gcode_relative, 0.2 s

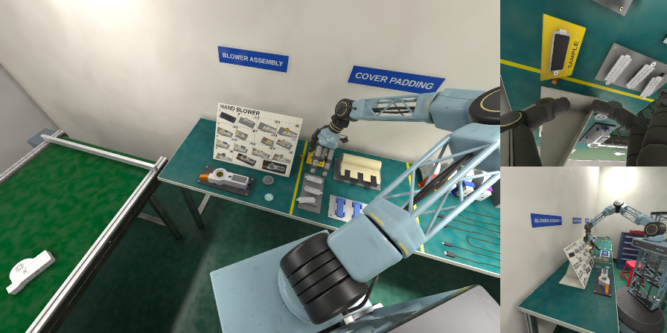R 571 -341 922, 8 33 -94, -94 35 4, 33, tips 0 -34 158, 30 124 157, 0 23 160, -30 124 157. Camera 11 178 1714, 59 -21 -78, -33 -94 0

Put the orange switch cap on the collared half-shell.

G91 G1 X40.2 Y-7.0 Z-14.8 A-4.8 B5.2 C-3.0 S24.8
M100 (thumb) 0.0 3.7 0.0
